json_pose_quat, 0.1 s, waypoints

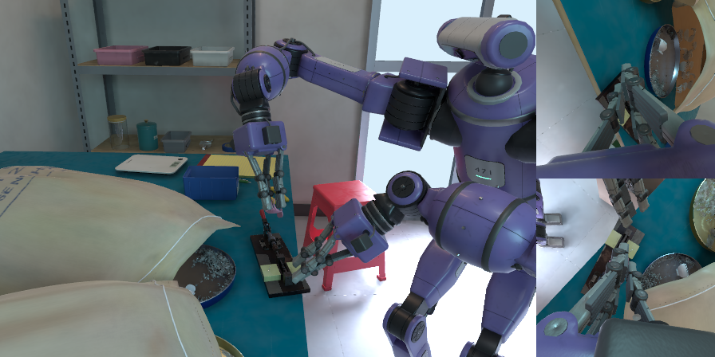R 537 -266 159, 17 42 -89, 97 -23 7, 5. L 571 -138 66, 50 -55 -67, 44 -50 74, 4. Camera 1102 302 528, -65 -66 -37, -72 70 1
{"right": {"position": [0.537, -0.266, 0.159], "rotation": [0.113, -0.758, -0.610, -0.201], "gripper": 0.005}, "left": {"position": [0.571, -0.138, 0.066], "rotation": [0.377, 0.855, 0.324, 0.147], "gripper": 0.004}}

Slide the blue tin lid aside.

{"right": {"position": [0.504, -0.334, 0.167], "rotation": [0.100, -0.712, -0.677, -0.156], "gripper": 0.000}, "left": {"position": [0.577, -0.141, 0.083], "rotation": [0.361, 0.869, 0.309, 0.137], "gripper": 0.007}}
